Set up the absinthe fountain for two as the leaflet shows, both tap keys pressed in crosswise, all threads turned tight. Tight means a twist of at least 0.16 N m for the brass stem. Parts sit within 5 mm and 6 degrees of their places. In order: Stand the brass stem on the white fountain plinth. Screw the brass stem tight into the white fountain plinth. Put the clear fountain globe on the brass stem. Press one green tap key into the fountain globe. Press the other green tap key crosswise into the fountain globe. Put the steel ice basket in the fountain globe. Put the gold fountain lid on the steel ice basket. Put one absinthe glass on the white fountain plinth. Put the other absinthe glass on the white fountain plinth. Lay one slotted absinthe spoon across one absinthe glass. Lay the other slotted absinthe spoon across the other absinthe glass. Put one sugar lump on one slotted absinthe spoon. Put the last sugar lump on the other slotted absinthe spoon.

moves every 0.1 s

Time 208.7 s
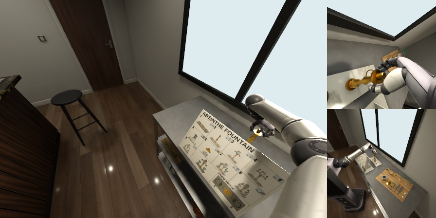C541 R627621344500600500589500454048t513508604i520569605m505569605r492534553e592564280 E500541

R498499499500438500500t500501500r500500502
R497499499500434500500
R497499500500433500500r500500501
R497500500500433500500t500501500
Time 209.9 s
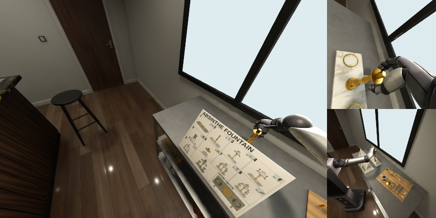C541 R626621344500600500534500594046t513510604i520569605m505568605r492534555e608575247 E500541

hold
hold
R499500500500502500500t500504500i500496500m501496500
R499500500500504500500t500505500i500495500m501495500
R499500500500505500500t500505500i500495500m500495500
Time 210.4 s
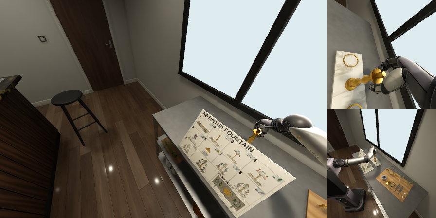C541 R626621344500600500535500594041t513512604i520566605m506565605r492534555e608575247 E500541

R499499499500507500500t500504500i500495500m500495500
R499499499500516500500t500501500i500495500m500496500
R499499499500527500500t501515498i499493499m500493498r500500499
R498499500500542500500t503531490i498485496m499485494r500500497
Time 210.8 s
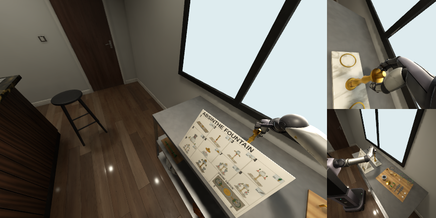C541 R626621344500600500545500589036t513514604i521563606m506562606r492534555e608575248 E500541

R498499499500554500500t505542481i497479493m499480491e494484524
R499499500500561500500t505540482
R499498500500565499500t505540482i497477493m499479491r500500498
R500498500500566499500t505537484i498479494m499480492r500500498
